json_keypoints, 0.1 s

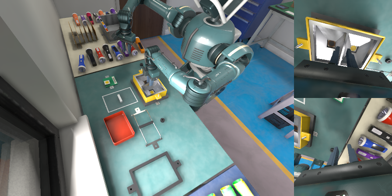R 418 -251 135, 0 -1 -100, 60 -80 0, 28. L 374 5 68, 1 1 -100, 0 100 1, 22. Base. Camera 677 506 690, -30 -52 -80, -90 44 5
{"right": {"points": [417.7, -250.0, 254.8, 403.1, -231.4, 134.7, 431.9, -270.1, 134.9]}, "left": {"points": [373.4, 4.6, 188.1, 374.0, 26.3, 68.3, 373.9, -15.8, 68.0]}, "base": [0.0, 0.0, 0.000]}

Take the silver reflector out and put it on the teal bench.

{"right": {"points": [418.0, -250.0, 254.9, 403.4, -231.5, 134.8, 432.2, -270.1, 135.0]}, "left": {"points": [373.7, 4.8, 185.2, 374.2, 26.4, 65.3, 374.2, -15.7, 65.1]}, "base": [-0.1, -0.2, 0.000]}
